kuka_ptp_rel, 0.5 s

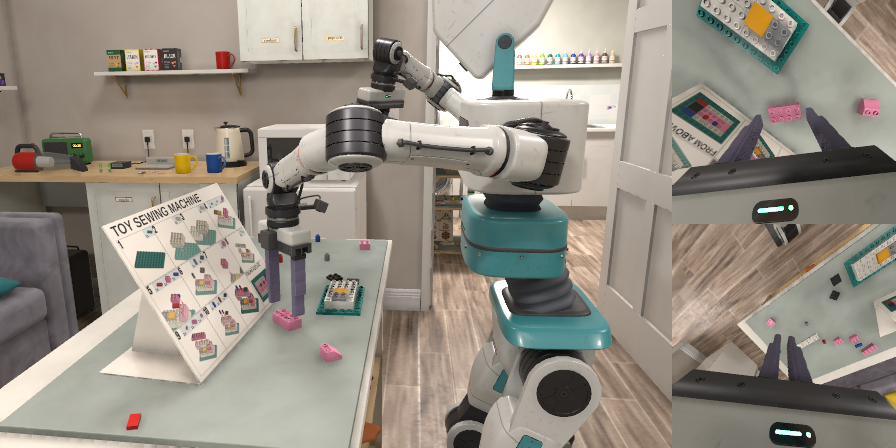R joints 130 65 -93 121 -69 112 -80, 353 -313 1141, 15 -14 -98, 68 73 0, 13. L joints 100 28 -114 89 -81 71 -77, 500 141 879, 1 0 -100, -71 71 0, 81. Torso joints 367. Base. Camera 244 1165 1303, 14 -96 -24, -99 -14 -2

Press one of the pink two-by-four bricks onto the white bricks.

L: PTP_REL {A1 -2.62, A2 -0.39, A3 -0.95, A4 -0.77, A5 -1.98, A6 -2.28, A7 0.27}
